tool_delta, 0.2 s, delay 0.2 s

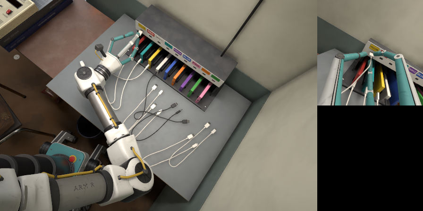R -40 694 528, 54 7 84, 84 1 -54, 23, tips 0 -18 199, 16 9 199, -15 9 199. Base. Camera 841, 8 95 31, 100 -8 0

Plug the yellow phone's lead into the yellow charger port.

R497505500500500499477t500515495i482490494m518489494 B500500500
